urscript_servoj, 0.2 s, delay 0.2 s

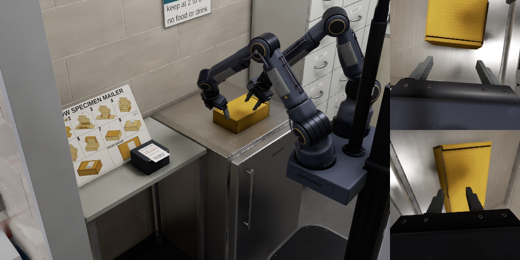R joints -63 45 -32 107 -27 26 -26, 465 25 132, 46 -2 -89, 88 -6 46, 45. L joints -18 43 -34 87 -144 -57 59, 541 161 119, 7 -44 -89, -100 2 -9, 90. Torso joints 550. Base. Camera -597 1487 1122, 59 -61 -53, -73 -69 -2
servoj([-1.1021, 0.7837, -0.5550, 1.8694, -0.4668, 0.4569, -0.4617]) # right
rq_move(152) # right
servoj([-0.3200, 0.7474, -0.5972, 1.5188, -2.5217, -1.0001, 1.0287]) # left
rq_move(46) # left
set_torso([0.550])
set_base([0.000, 0.000, 0.0000])

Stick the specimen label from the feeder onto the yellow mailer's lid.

servoj([-0.6442, 0.7073, -0.2645, 1.5616, -0.2722, 0.8026, -0.9133]) # right
rq_move(254) # right
servoj([-0.2242, 0.5194, -0.5939, 1.8546, -2.4118, -0.6185, 0.7169]) # left
rq_move(138) # left
set_base([0.000, 0.000, -0.0001])
